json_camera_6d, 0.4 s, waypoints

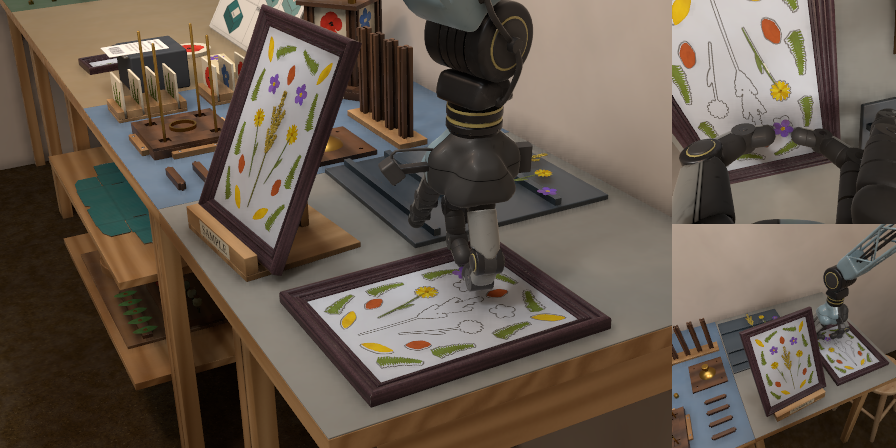R 150 52 1103, 2 88 48, -16 -47 87, 19, tips 0 -23 158, 30 119 162, 0 19 160, -30 119 162. Camera 560, -4 -90 -44
{"arm": {"position": [0.150, 0.052, 1.103], "rotation": [-0.986, 0.099, -0.132, -0.163, -0.469, 0.868], "gripper": 0.019, "thumb": [0.000, -0.023, 0.158], "index": [0.030, 0.119, 0.162], "middle": [0.000, 0.019, 0.160], "ring": [-0.030, 0.119, 0.162]}}

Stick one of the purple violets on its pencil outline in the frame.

{"arm": {"position": [0.153, 0.061, 1.108], "rotation": [-0.989, 0.099, -0.113, -0.146, -0.468, 0.872], "gripper": 0.016, "thumb": [0.000, -0.022, 0.157], "index": [0.030, 0.121, 0.160], "middle": [0.000, 0.018, 0.160], "ring": [-0.030, 0.120, 0.160]}}
